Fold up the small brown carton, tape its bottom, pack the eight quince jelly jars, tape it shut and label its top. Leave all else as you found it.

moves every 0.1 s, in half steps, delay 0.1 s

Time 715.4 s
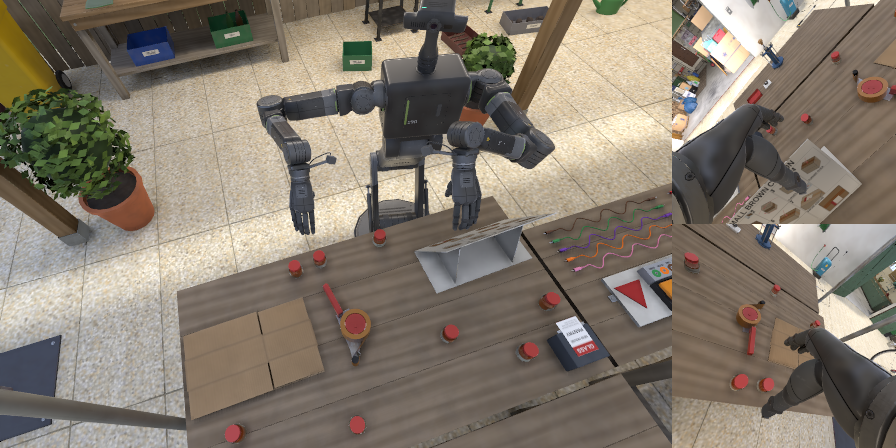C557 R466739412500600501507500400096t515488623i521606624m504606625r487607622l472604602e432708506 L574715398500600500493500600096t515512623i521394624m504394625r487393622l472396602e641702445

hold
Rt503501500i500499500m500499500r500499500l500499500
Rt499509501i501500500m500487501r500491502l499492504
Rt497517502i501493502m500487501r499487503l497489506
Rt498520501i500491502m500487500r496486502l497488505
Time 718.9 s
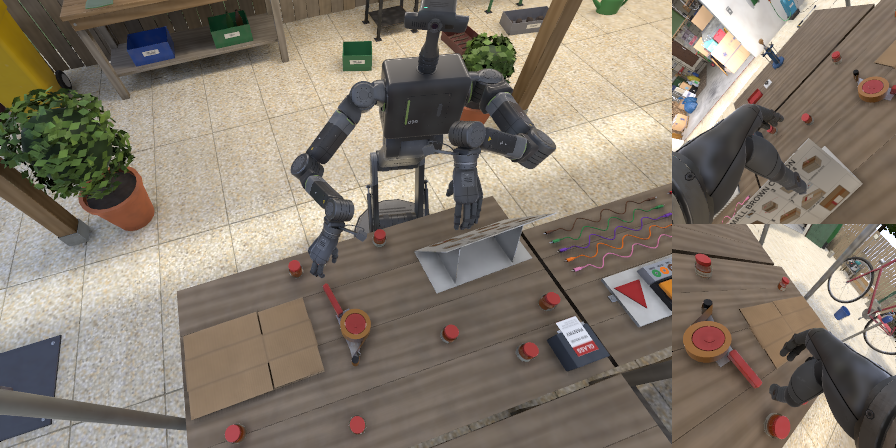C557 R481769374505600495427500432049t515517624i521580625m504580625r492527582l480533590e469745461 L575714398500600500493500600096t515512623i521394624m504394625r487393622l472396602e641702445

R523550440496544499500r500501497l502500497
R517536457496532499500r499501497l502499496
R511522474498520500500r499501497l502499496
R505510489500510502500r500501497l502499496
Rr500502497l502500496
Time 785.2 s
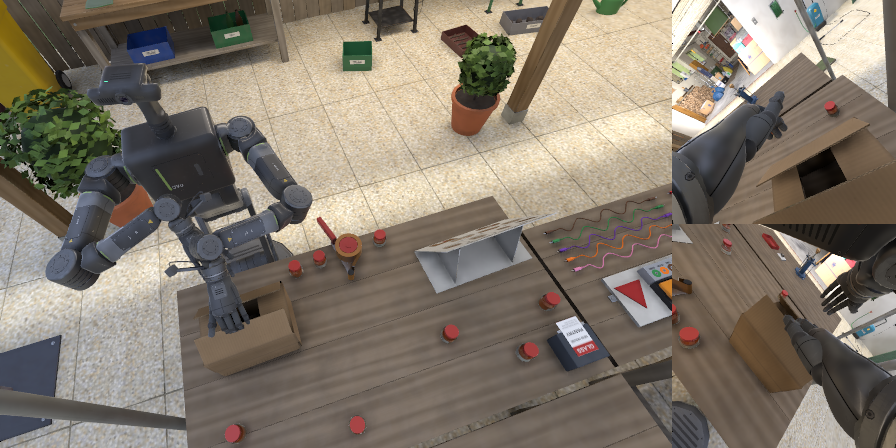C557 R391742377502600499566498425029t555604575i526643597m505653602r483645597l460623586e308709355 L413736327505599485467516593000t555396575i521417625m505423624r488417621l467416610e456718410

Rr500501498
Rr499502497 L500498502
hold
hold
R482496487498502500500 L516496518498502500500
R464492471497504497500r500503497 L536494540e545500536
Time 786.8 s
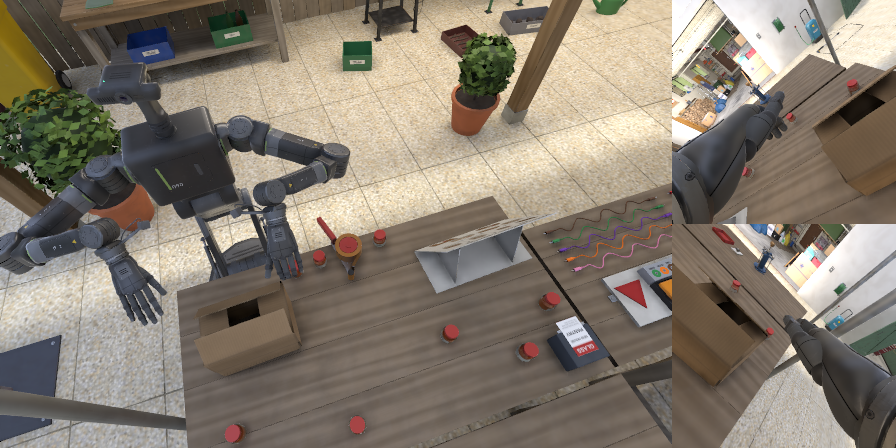C557 R351732340510598485553482417029t555604575i527643597m505653602r482645597l460623586e256709371 L453730367506597477477524594000t555396575i521417625m505423624r488417621l467416610e488717460

R422482431493508496500 L549494551
R430486440493508496500 L536496538
R447488454495506497500 L520496519500502500500
R463492468497504497500
R481496483
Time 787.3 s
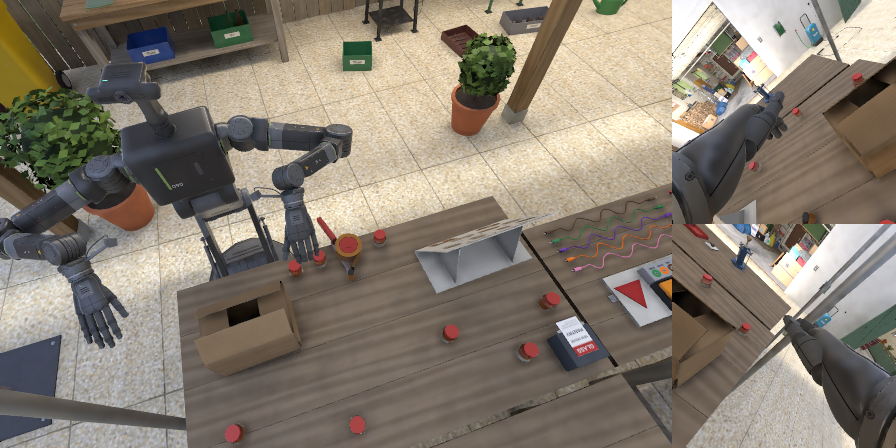C557 R336729327512597479547476415029t555604575i527643597m505653602r482645598l460623586e245708381 L461729375505597476479525594000t555396575i521417625m505423624r488417621l467416610e490715474

R491498494498502500500
hold
R501498502
L500498502
hold
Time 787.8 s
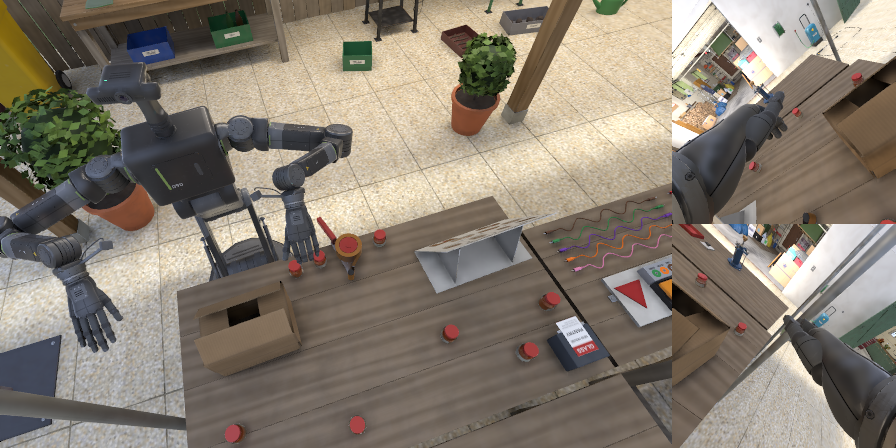C557 R335729326512597479546475415029t555604575i527643597m505653602r482645598l460623586e244708381 L461729374505597476479525595000t555396575i521417625m505423624r488417621l467416610e490715474

hold
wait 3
Re505514497 L500500500
Re505530495
Re512538493
Re512542493
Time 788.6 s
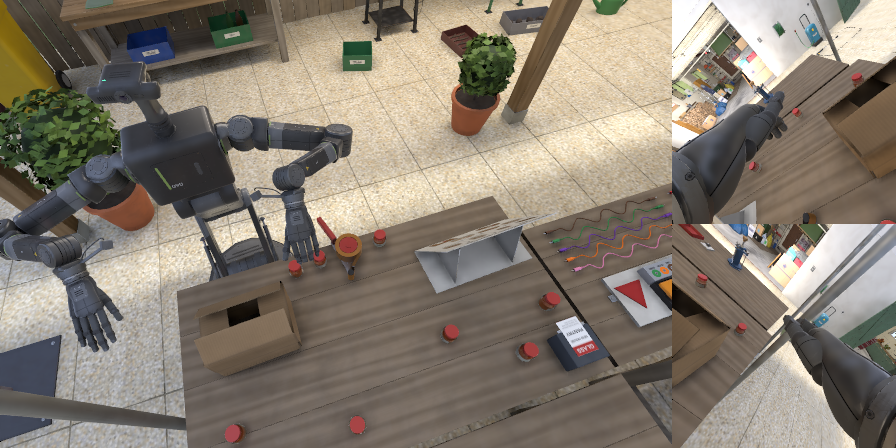C557 R335729326512597479547475415029t555604575i527643597m505653602r482645598l460623586e246713380 L461729374505597476479525595000t555396575i521417625m505423624r488417621l467416610e490715474

Re516544492
Re521550491
Re523552491
Re531556489
Re533560490
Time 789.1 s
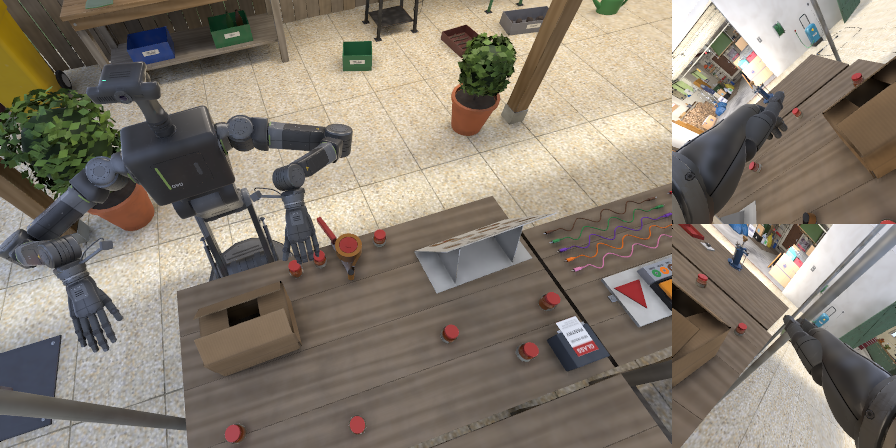C557 R335729326512597479546475415029t555604575i527643597m505653602r482645598l460623586e251725378 L461729374505597476479525595000t555396575i521417625m505423624r488417621l467416610e490715474

Re542564490
Re546566491
Re539550493
hold
hold
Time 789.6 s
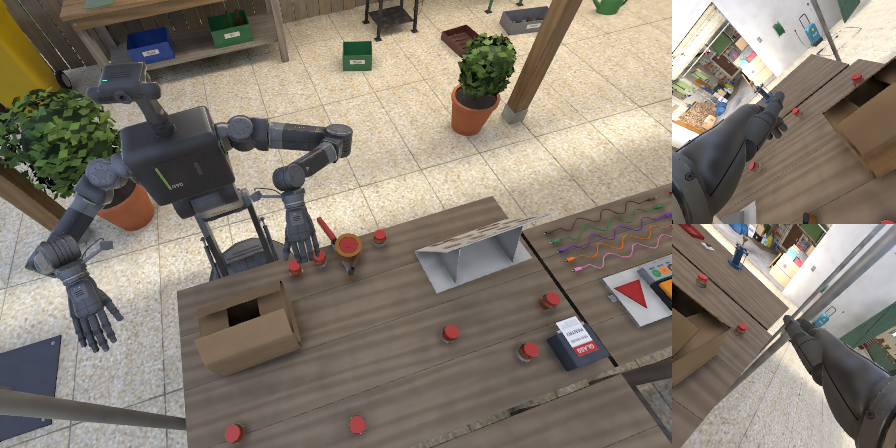C557 R335729326512597479546475415029t555604575i527643597m505653602r482645598l460623586e259738376 L461729374505597476479525595000t555396575i521417625m505423624r488417621l467416610e490715474

hold
B498501502
B488503509
B473506520
B458509531
L497490520 B449511538
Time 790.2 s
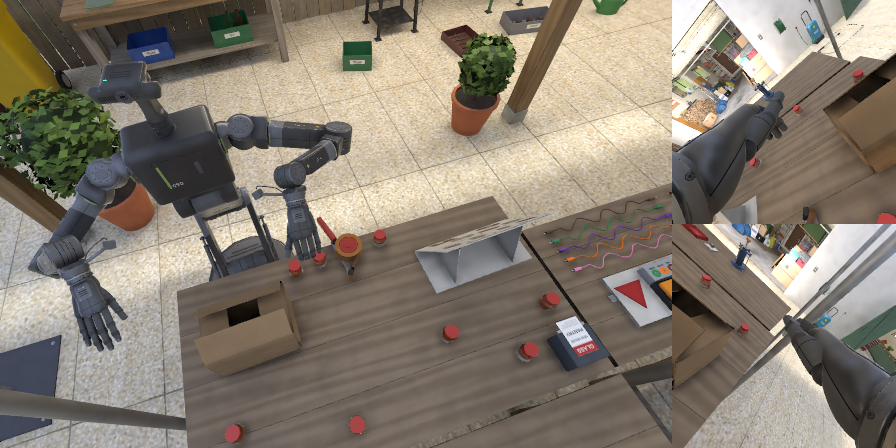C557 R339730330513597480550476417029t555604575i527643597m505653602r482645598l460623586e262737381 L463730383506597477475524594000t555396575i521417625m505423624r488417621l467416610e488715491

B446512539
B449512538
B458510531
B473506521
B488502509
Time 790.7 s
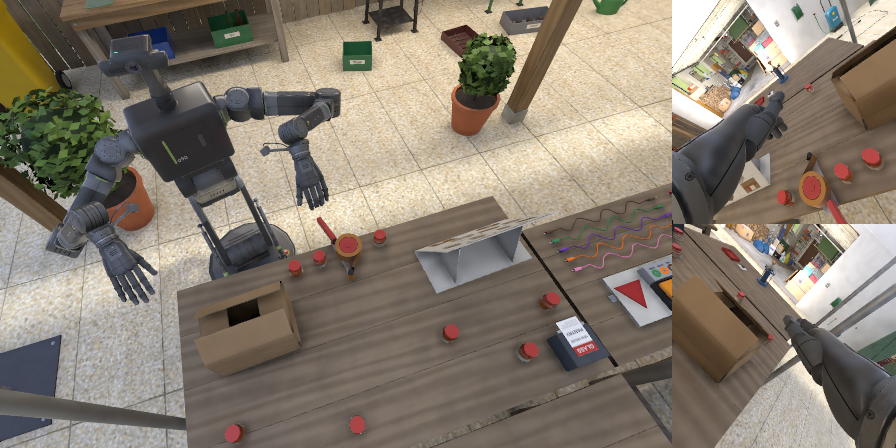C557 R350728358515597480560475424029t555604575i527643597m505653602r482645598l460623586e268738394 L467728426509597476463525590000t555396575i521417625m505423624r488417621l467416610e479715529

hold
hold
hold
hold
hold
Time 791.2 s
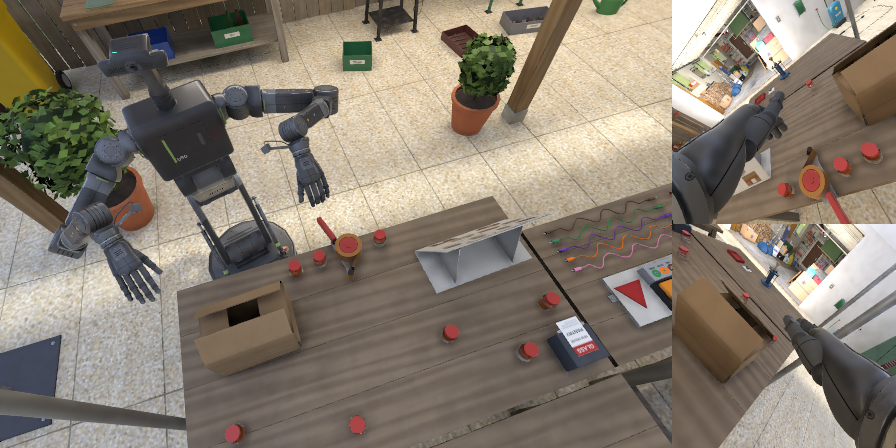C557 R351729356516597481560476424029t555604575i527643597m505653602r482645598l460623586e268738394 L467729425509597478463524590000t555396575i521417625m505423624r488417621l467416610e479715529

hold
hold
hold
hold
hold
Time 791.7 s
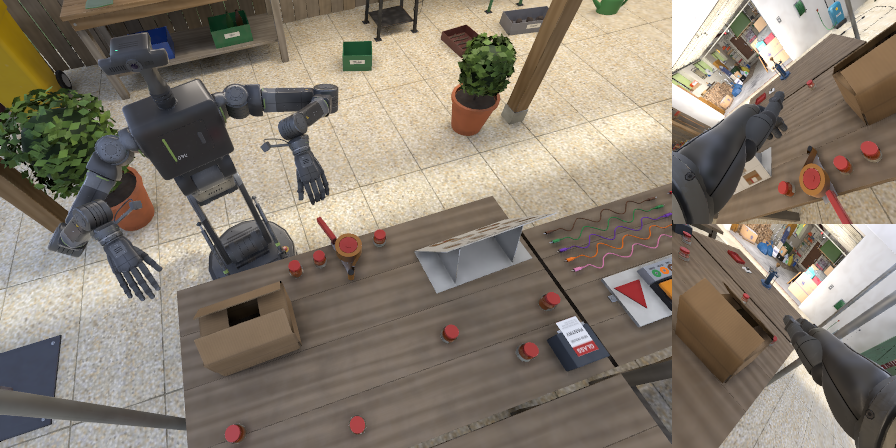C557 R351729357516597481560475424029t555604575i527643597m505653602r482645598l460623586e268738394 L467729427509597477463525589000t555396575i521417625m505423624r488417621l467416610e479715530

hold
Lt509507505i500497501m500498501
Lt523532520i500490501m500491501r500496501l500498499
Lt515562538i500482500m500481502r500490501l501493498
Lt481585544i500483499m499479501r500485500l503488497
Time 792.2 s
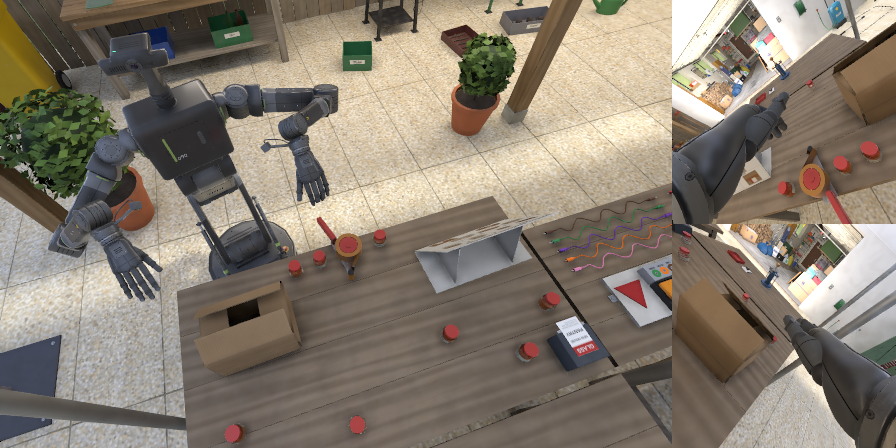C557 R351729357516597481560475424029t555604575i527643597m505653602r482645598l460623586e268738394 L467729427509597477463525589000t572414587i521409626m505417625r487414622l467415609e479715530

Lt442585529i500491499m499480500r500484499l502484495
Li500496499m499489499l504489496
Lt472528499r500493500l502493496
Lt488510497r500496500l501496498
L500502502500498500500
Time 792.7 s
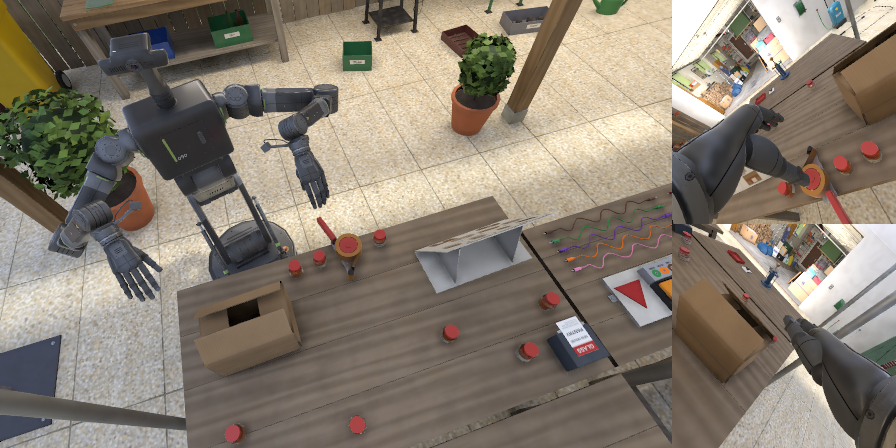C557 R351729357516597481560475424029t555604575i527643597m505653602r482645598l460623586e268738394 L467729427509597477463525589096t520510624i521395625m504394626r487395622l472399604e479715530

L502520509499490506500r500499500
L504544516495478513500
L508572525493464521500
L513590532491454527500
L514604536491448529500
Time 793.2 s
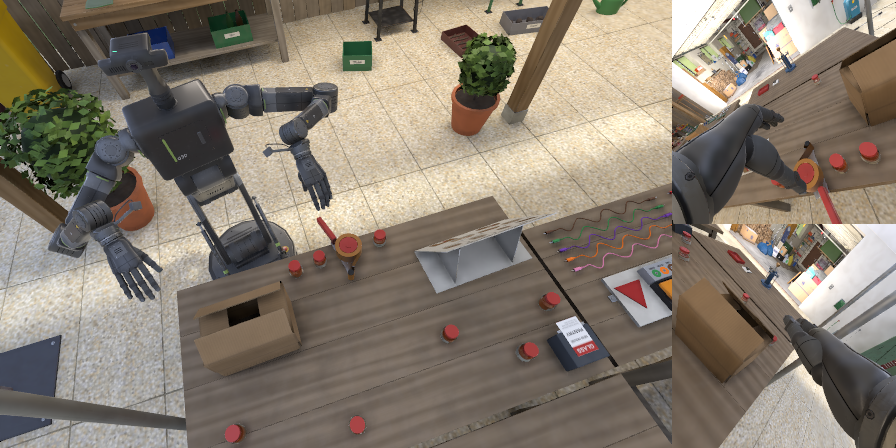C557 R351729357516597481560475424029t555604575i527643597m505653602r482645598l460623586e268738394 L468739430504597475445523580096t515512623i521396625m504394626r487393622l472395602e477717536

L514608536490444531500
L514614536490442533500
L512612536490444533500
L514612536490444531500
L513614538490442531500
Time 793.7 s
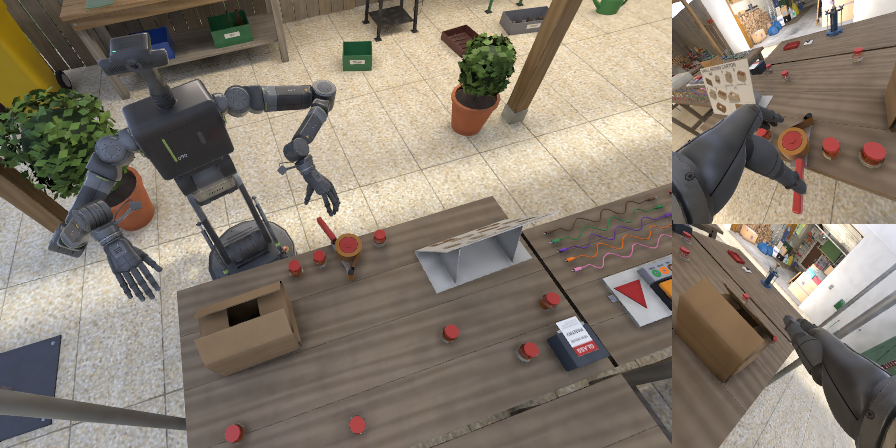C557 R351729357516597481560475424029t555604575i527643597m505653602r482645598l460623586e268738394 L471767438492594466411508545096t515512623i521396625m504394626r487393622l472395602e475723543

L513614538490442533500e491528504
L512612536490442533500e491530502
L512600534491448529500e492528500
L509586529492456523500
L507562522494468517500
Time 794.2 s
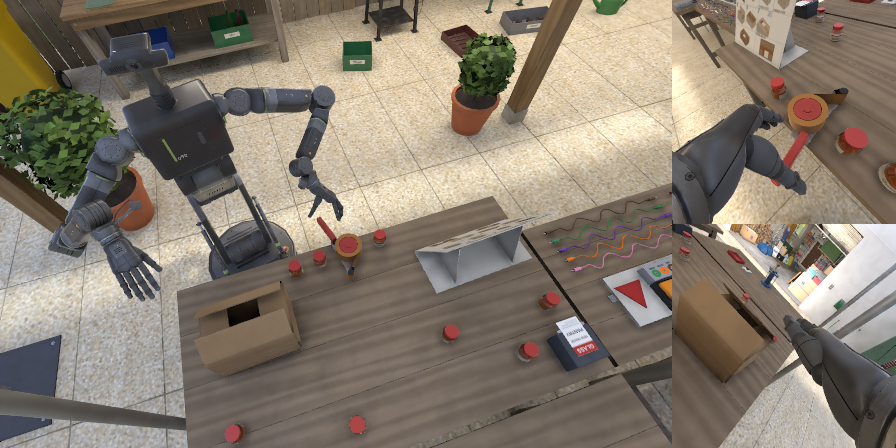C557 R351729357516597481560475424029t555604575i527643597m505653602r482645598l460623586e268738394 L474794447487587453401485499096t515512623i521396625m504394626r487393622l472395602e472730544

L502546515497476514500
L502522509498486508500
hold
L500498500
hold
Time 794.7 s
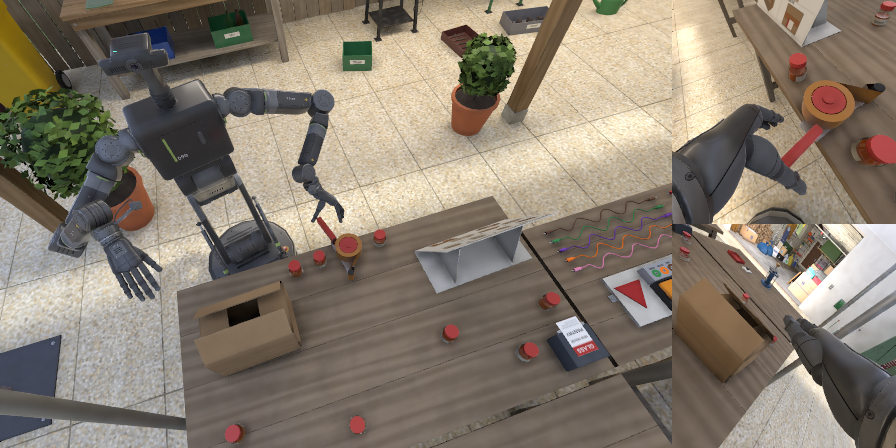C557 R351729357516597481560475424029t555604575i527643597m505653602r482645598l460623586e268738394 L475802449487585449404477486096t515512623i521396625m504394626r487393622l472395602e472732544

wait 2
L496510493t500495502i500503501m500502500r500503500l500502501
L493522486i500502501m500501500r500505500l500504502
L491536479t500487503i500505501m500503500
L492544475t500499500i500501500m500504500
L491550471t500494501i500502500m500502500
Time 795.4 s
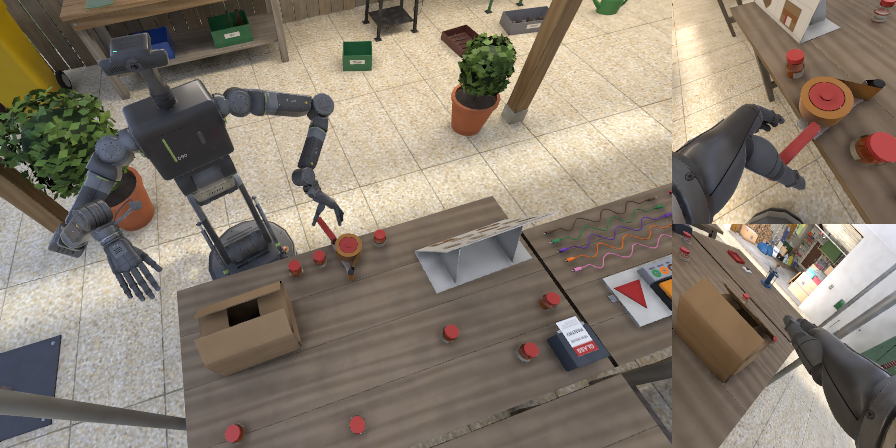C557 R351729358516597481560475424029t555604575i527643597m505653602r482645598l460623586e268738394 L474807446487585449404477486090t515503625i521400626m504396626r487398622l472399604e470739540

L491552469t500505499i500498500m500502500
L493548471
L494540476
L496528483
L497520487
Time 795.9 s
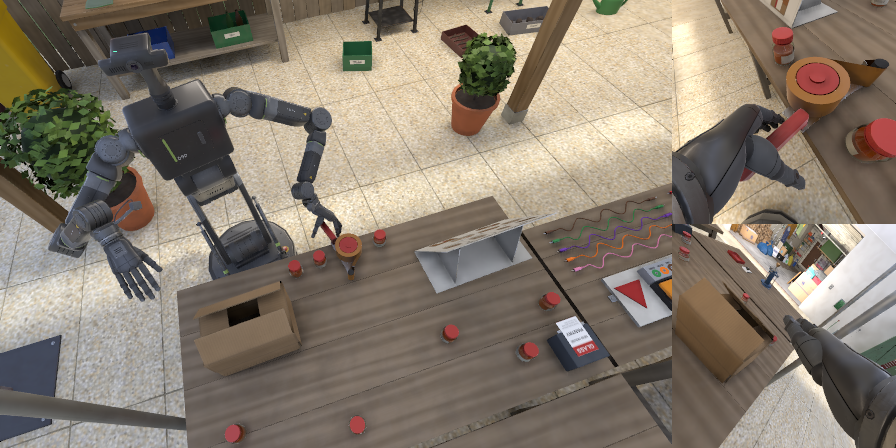C557 R351729357516597481560475424029t555604575i527643597m505653602r482645598l460623586e268738394 L472819439487585449404477486093t515507625i521398626m504399626r487398622l472399604e467748533

L498510493
hold
hold
hold
Lt501494500i501498499m500513500r500510501l500507504
Lt503484502i501512503r499513502l497512505
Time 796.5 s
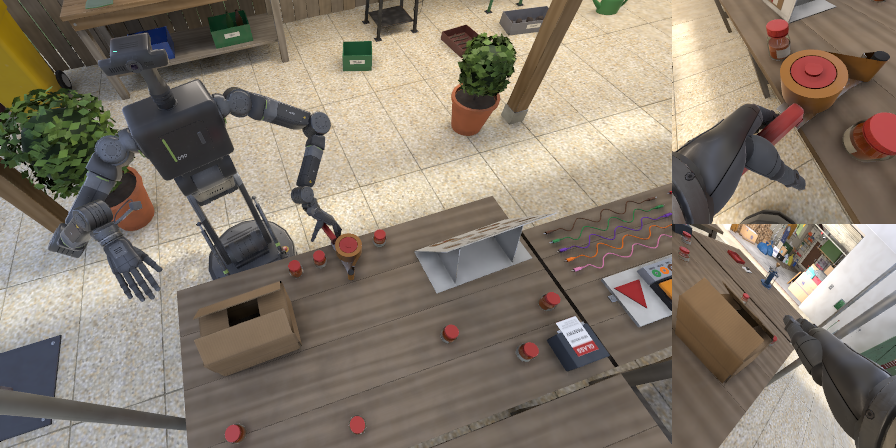C557 R351729357516597481560475424029t555604575i527643597m505653602r482645598l460623586e268738394 L472821438487585449404477486093t515507625i521399626m504400626r487399622l472399604e466749532

Lt503471503i502514503m498507503r496514501l497512505
Lt503469500i501514503m500513499r497513500l498512504
Lt504468495i500514501m501513498r499513499l498512503
Lt504468492i499514501m502513498r501513499l499512502
Lt504471489i499514500m501512497r501513498l500512501
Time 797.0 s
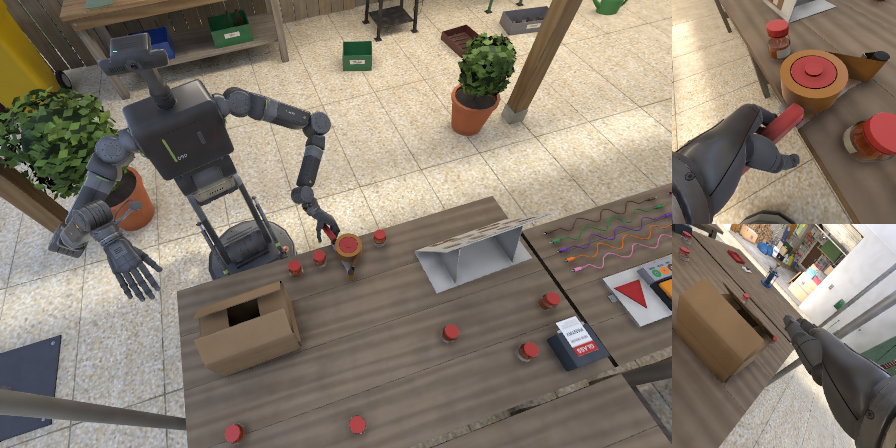C557 R351729357516597481560475424029t555604575i527643597m505653602r482645598l460623586e268738394 L472821438487585449404477486031t520466624i522418629m504422625r485421623l468420611e466749532

Lt504474486i500514499m500512496r501512497l502512500
Lt503475483i500514499m500512496r502512497l503511500
Lt502477480i500514498m500511495r502512496l504511499
Lt501478479m500511495r502511495l504510498
L500498500t500478478m500511494r501511495l504510498
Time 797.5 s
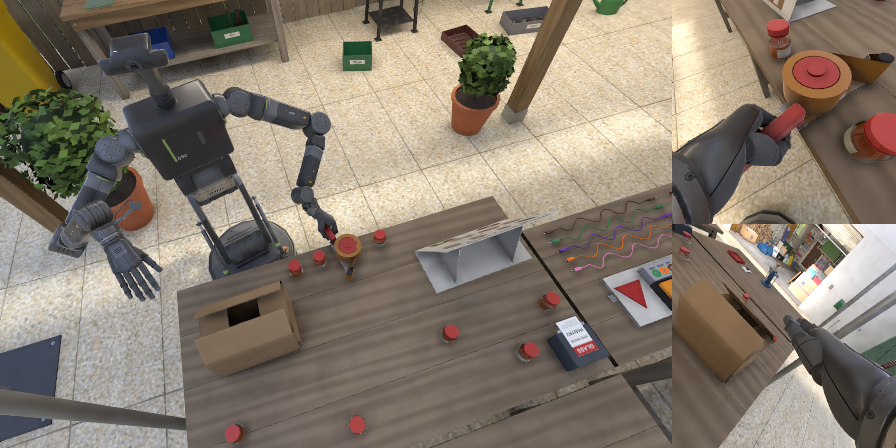C557 R351729357516597481560475424029t555604575i527643597m505653602r482645598l460623586e268738394 L472821438487585449404477486000t524440612i522427629m505440619r487441618l471438611e466749532

Lt500479478m500510494r501511494l504510497
Lt499481481m500510493r501510494l505510496
hold
L502492500
hold
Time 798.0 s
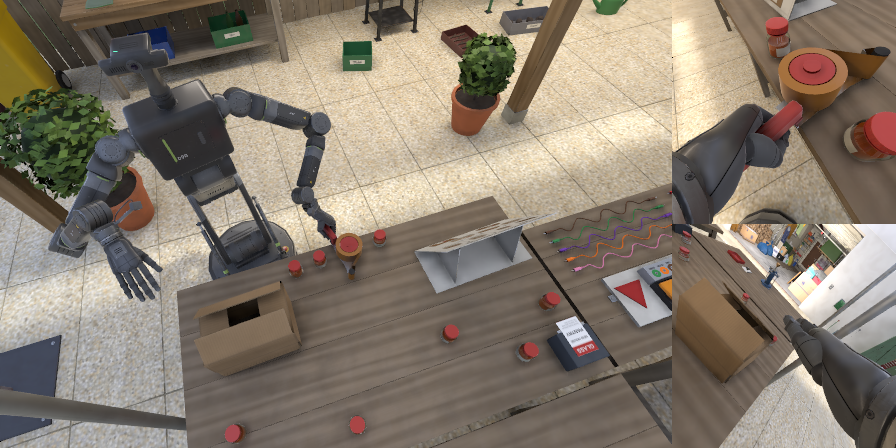C557 R351729357516597481560475424029t555604575i527643597m505653602r482645598l460623586e268738394 L472821438486585450404476486000t523440611i521427629m505455610r489456609l476452607e466749532

hold
hold
Lm502508492r502509492l501500499
Ll504508495
Lm501508491r501508492l505509495
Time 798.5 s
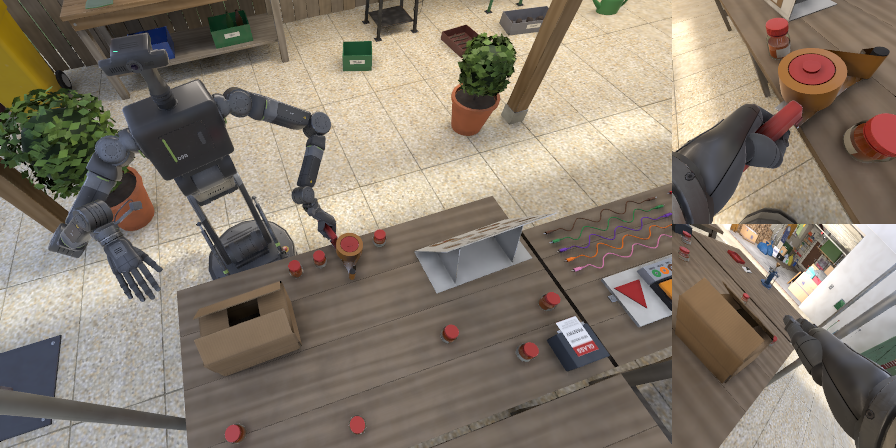C557 R351729357516597481560475424029t555604575i527643597m505653602r482645598l460623586e268738394 L472821438486585450404476486000t523440611i521427629m506460605r490461605l476454606e466749532

Lm500507491r501507491l505508494
Lm499506491r501507491l505508494
Lm499506490r501506491l505507493
Lm499505490r501506491l504505494
Lm500504491r500505491
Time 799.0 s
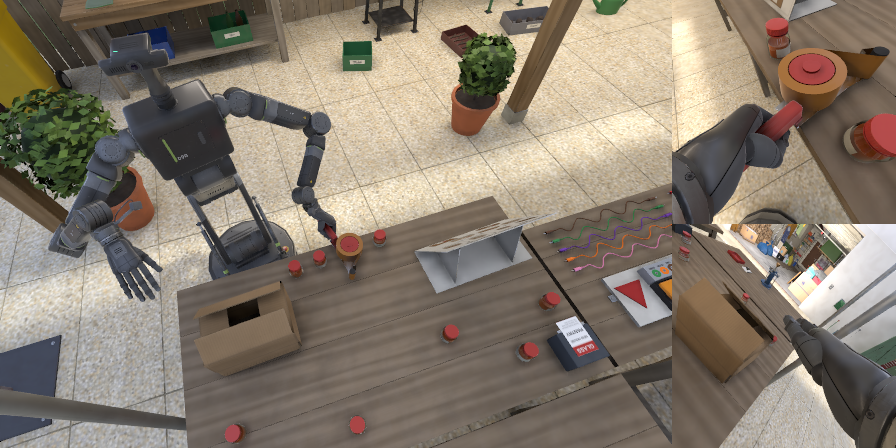C557 R351729357516597481560475424029t555604575i527643597m505653602r482645598l460623586e268738394 L472821438486585450404476486000t523440610i521427629m506470591r492473591l481468596e466749532

hold
Lm500502492r500502494l503501496
Lm500504490r500500495
Lr500500495l503501496
Lm500504493r500500496l503501496
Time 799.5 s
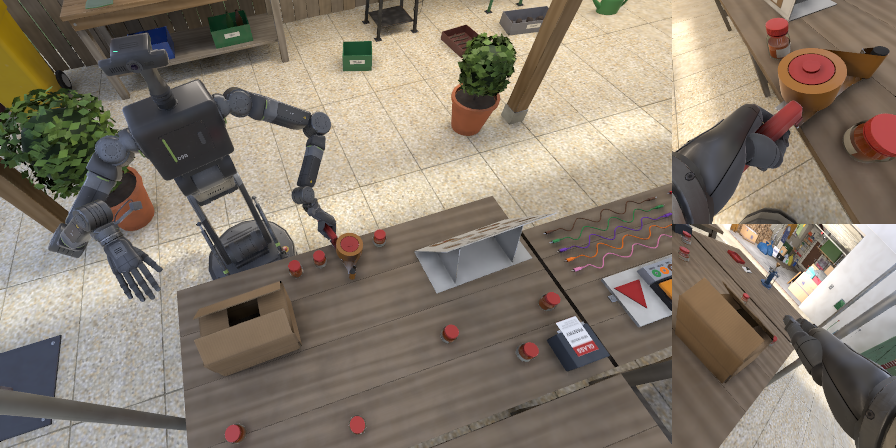C557 R351729357516597481560475424029t555604575i527643597m505653602r482645598l460623586e268738394 L472821438486585450404476486000t523439610i521427629m506471585r492476581l481472589e466749532

L500484502r500500495e506490501
L500462502m500503494r500500495l503500496e511480505
L500434500e515470508
L500410502e518464511
L500400502e518460511
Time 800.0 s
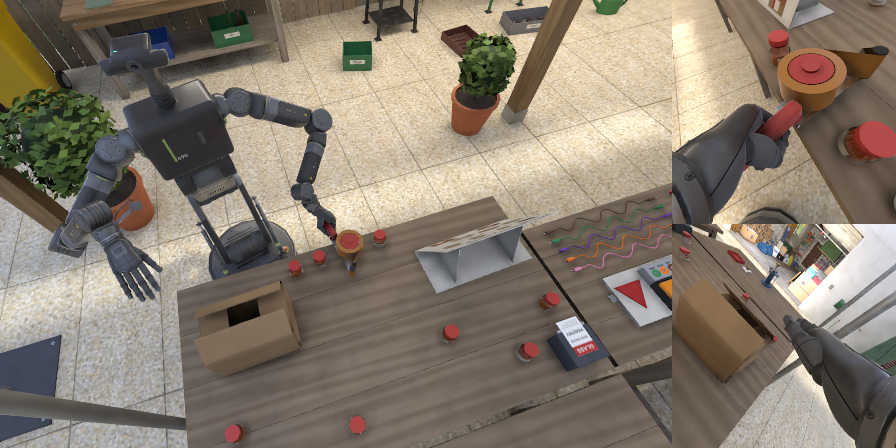C557 R351729357516597481560475424029t555604575i527643597m505653602r482645598l460623586e268737394 L472810438486585450404476485000t523439610i521427629m506471585r492476579l481472585e469744533

L499406504e516464510
L500422502e513470507
L500440500e509478504
L500460500
L498478500
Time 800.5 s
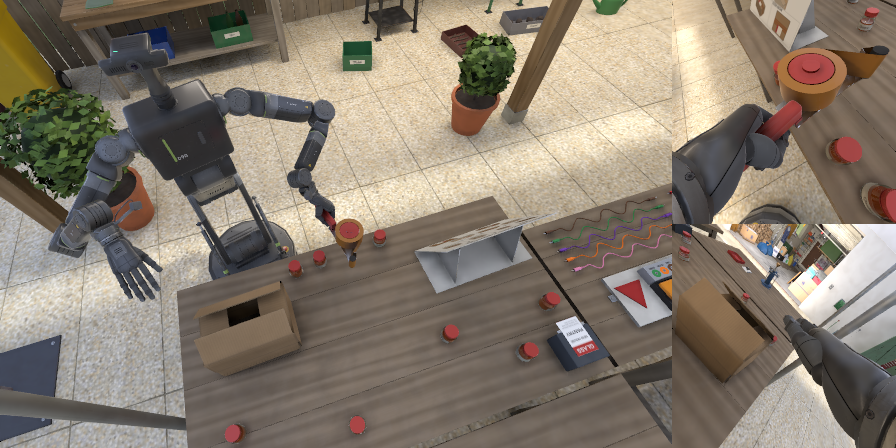C557 R351729357516597481560475424029t555604575i527643597m505653602r482645598l460623586e268738394 L472793438486585450404476486000t523439610i521427629m506471585r492476579l481472585e472737534

hold
hold
L500496502497500495500
hold
hold
R521496507498498500500 L504472493501510488500
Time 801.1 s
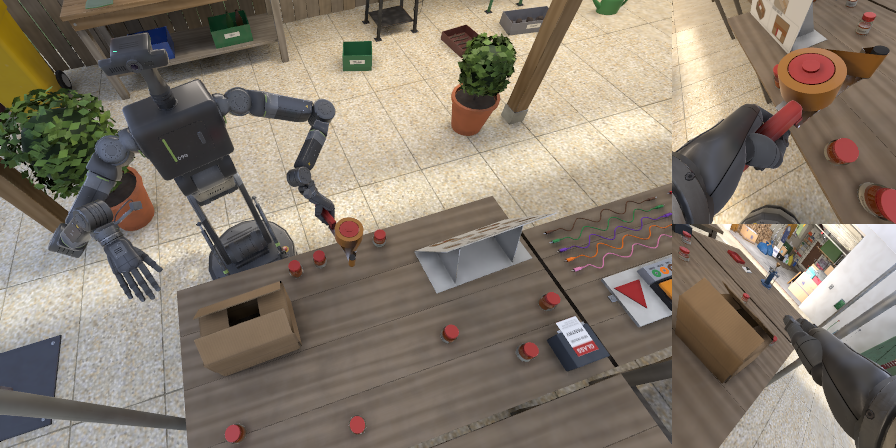C557 R351729357516597481560475424029t555604575i527643597m505653602r482645598l460623586e268738394 L472793438487585449404477486000t523439610i521427629m506471585r492476579l481472585e472737535

R548496514499496498500 L512446484506520477500
R580494520499492498500 L519414472509534463500l503500496
R597494524499490498500 L525398465513542456500
R611492527497488497500 L528382460512548449500l503500496
R617492529495488495500 L528374460515552448500l503500496e515460479
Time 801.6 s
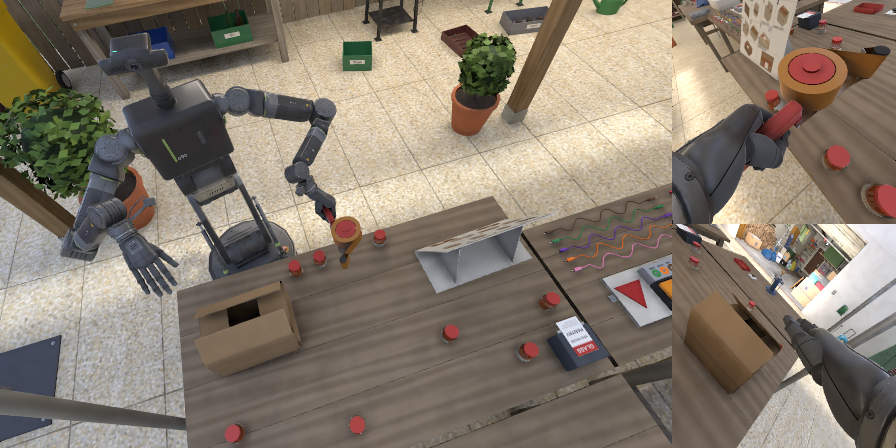C557 R367728361518596481564474428029t555604575i527643597m505653602r482645598l460623586e286739388 L477777432497591459400501509000t523439610i521427629m506471585r492476579l481472583e475732530

R618490531495488495500 L526374461515552446500l503501495e516454483
R618490531495488495500 L526372461515552446500l504502494
R616490531495488495500 L526376461513552448500
R618492531495488495500 L526374461513552448500
R616490531497488495500 L524378461515552448500
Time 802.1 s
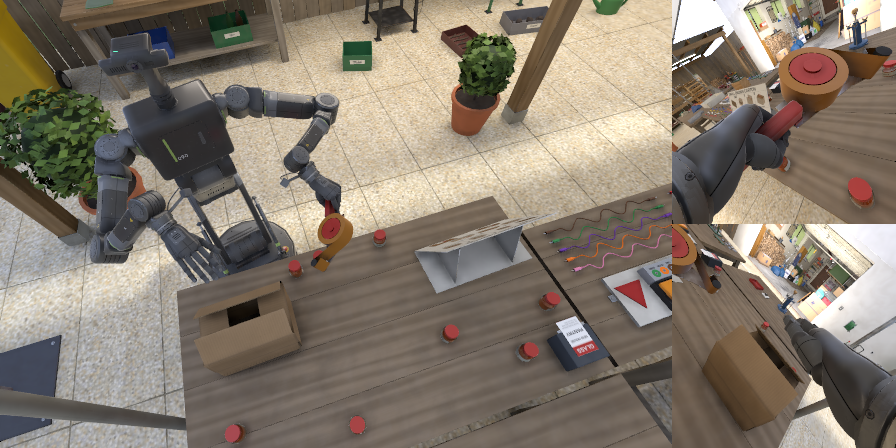C557 R398726368523595479570469436029t555604575i527643597m505653602r482645598l460623586e311738386 L485747422522592468423536553000t523439610i521428629m506471585r492476579l481473581e478722526

R617490529497488495500 L524376461515552448500
R615490528495488495500 L524376461515554448500
R613492528495488495500 L526378463512552449500e506458493
R602492527497488495500 L526376463512554449500e505454489
R587492521497490495500 L525376465514554450500
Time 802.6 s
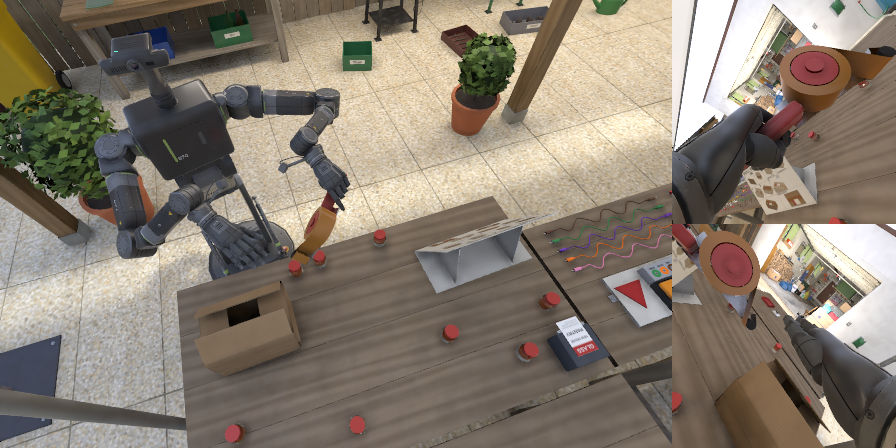C557 R427725375528594479575465444029t555604575i527643597m505653602r482645598l460623586e333734391 L493718412546582467474549583000t523439610i522429629m505471585r492476579l481473581e480712523

R564494516497494495500 L525378465514554450500
R545494511497496497500 L527378463514552450500
R521496507499498498500 L527378463514552450500
L527376465514552450500
L529376466515554448500
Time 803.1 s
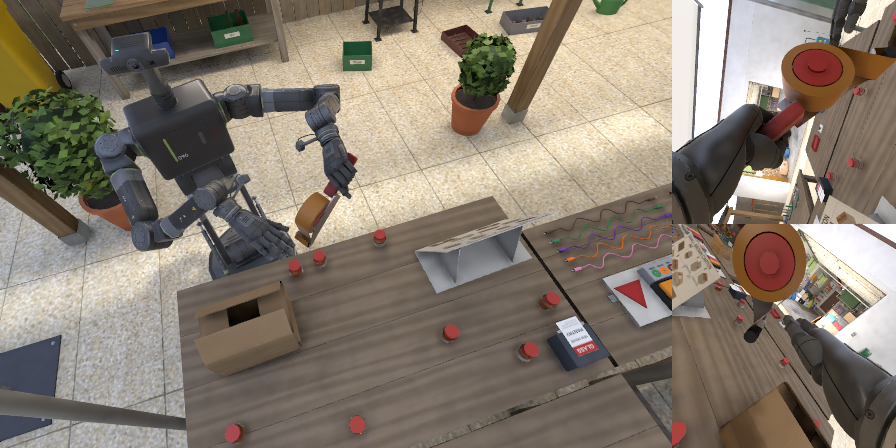C557 R441724378530593479577463448029t555604575i527643597m505653602r482645598l460623586e341731394 L502688403560564453533533588000t523439609i522430629m505471585r492475578l481473581e480700512

L527382465514552450500
L526390469513548454500
L521406474513540462500r500500497
L515428481509530471500t500484484i499512498m500502495r500500497
L509450488507522481500t499483483i499513497m500502494
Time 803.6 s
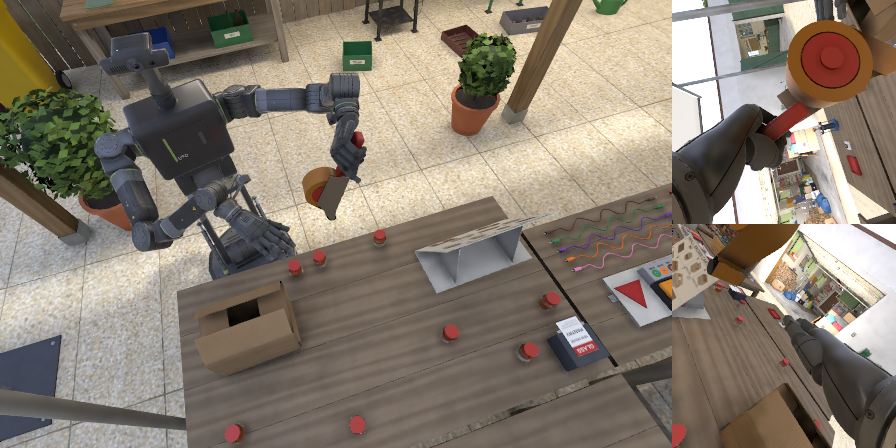C557 R441724378531593479577463448029t555604575i527643597m505653602r482645598l460623586e341732394 L509662394560548436572503569000t522436607i522430629m505472583r492475576l482474578e473684492

L503472495505512489500m500502493r500500497
L498486501
L497494503
L497496503499498504500
L495496503501498504500t500484484
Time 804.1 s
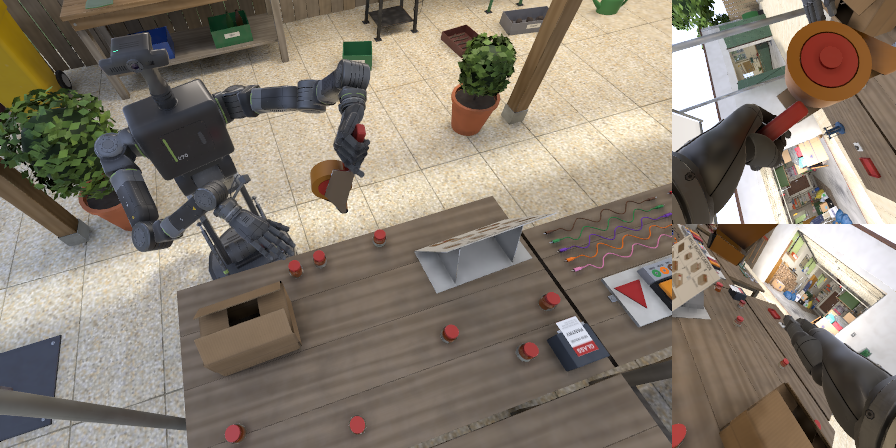C557 R441724378531593479577463448029t555604575i527643597m505653602r482645598l460623586e341732394 L510657393558545432577495563000t521435605i522431628m505471582r492475575l482474578e470680489

Lt499484483i499513497
L493494502501500504500r500500497
hold
Lt499485485r500499497
L495496503501500502500m501503493
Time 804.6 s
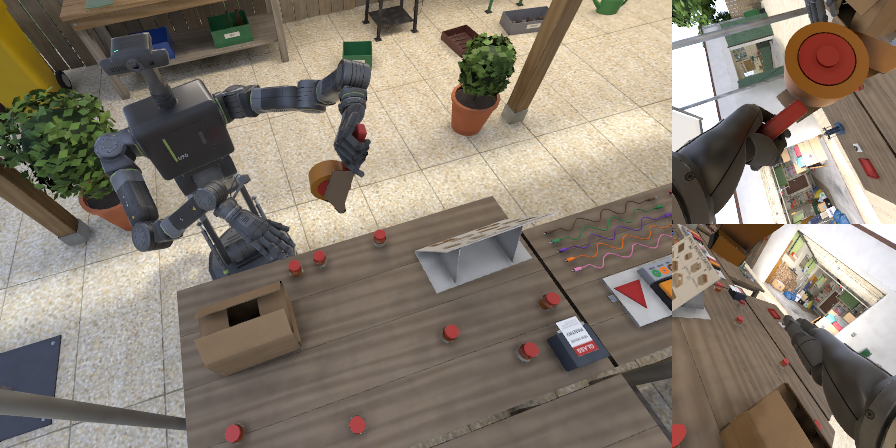C557 R441724378531593479577463448029t555604575i527643597m505653602r482645598l460623586e341732394 L510657392558546432577497564000t521434604i522430627m504471582r492474574l482474578e470680488

hold
hold
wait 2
R494496501 L491498502
L489498503
L489498503
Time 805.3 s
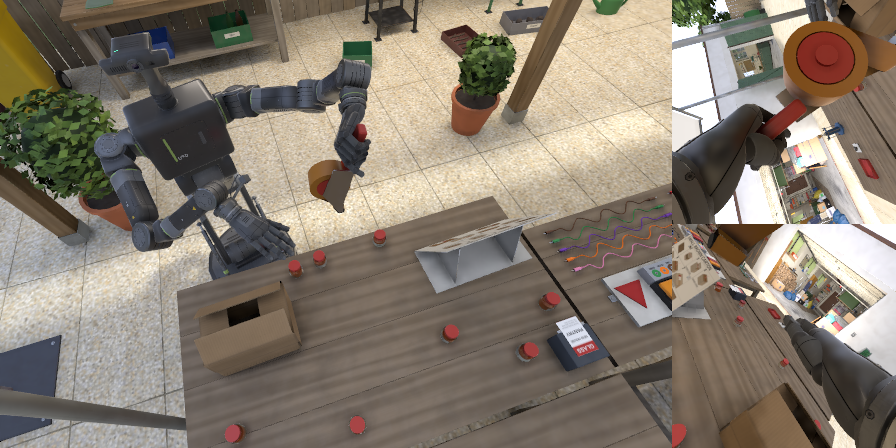C557 R441724378531593479577463448029t555604575i527643597m505653602r482645598l460623586e341732393 L510657392558546433577497564000t521434604i522430627m505471583r492473574l482473578e470680489

hold
hold
hold
B502493494
B506480482
